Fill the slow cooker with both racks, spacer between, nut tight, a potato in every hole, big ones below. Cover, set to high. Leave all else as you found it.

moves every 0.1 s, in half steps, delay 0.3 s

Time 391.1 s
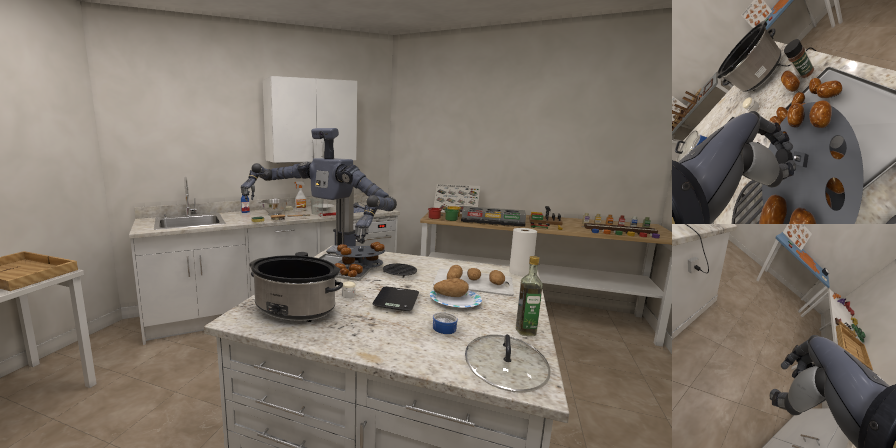C513 R356608907500600500450500413022t515521624i515573626m507543574r490540566l479539559e371578999 L535642767500600500556500583018t515471624i523442624m506434626r490457556l478458550e585608856

L410486543
L405494544502502501500t500485496i500503499m500513495
L405502544
L408512544500502500500
L417538540500502500500
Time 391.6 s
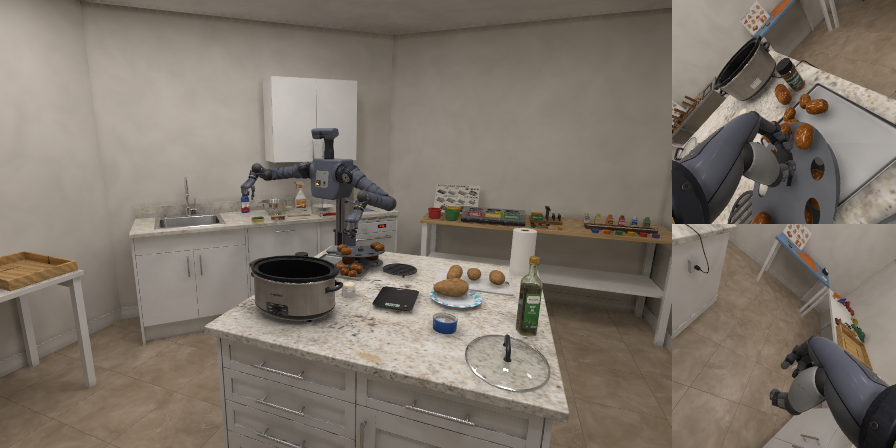C513 R356608907500600500450500413022t515521624i515573626m507543574r490540566l479539559e371578999 L519636775500600499557500582018t515471624i523442624m506434626r490457556l478458550e584607853

L433562533
L456584521
L477598512
L490600506
L495594504
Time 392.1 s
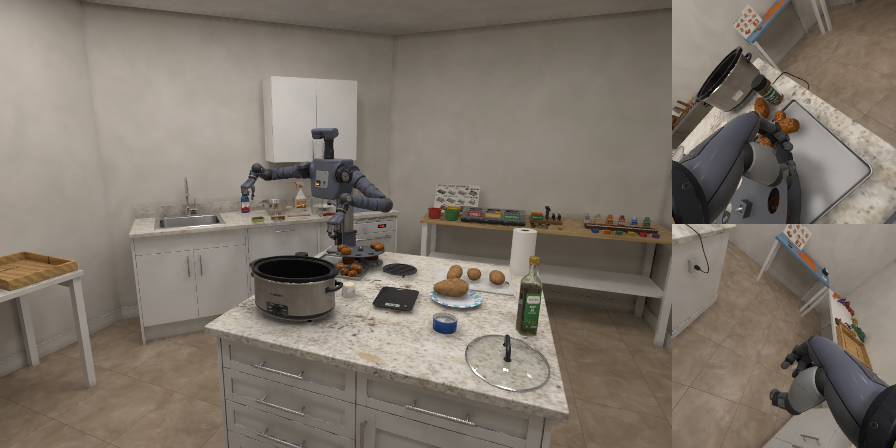C513 R356608907500600500450500413022t515521624i515573626m507543574r490540566l479539559e371578999 L496643786501600500558499582017t515471624i523443624m506434626r490457556l478458550e577610848

L495572504
L495548504
L497524501
hold
hold
